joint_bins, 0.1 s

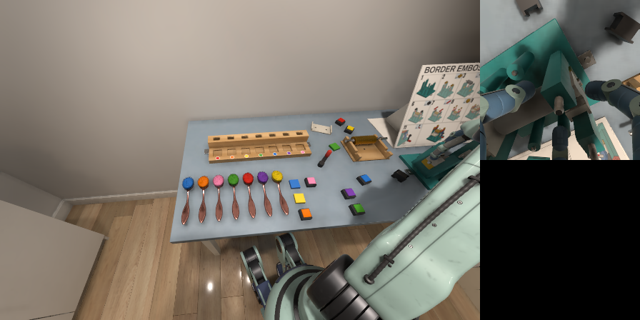R joints 78 33 68 14 77 -95, 156 -568 94, 0 0 -100, 97 25 0, 57, tips 0 -37 147, 32 19 146, -32 18 147. Torso joints 72. Base. Camera 77 185 507, 57 -20 -80, -34 -94 0

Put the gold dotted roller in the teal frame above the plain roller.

129 127 122 128 135 129 152 128 126 128 129 129 128 126 129 128 128 128 128 128
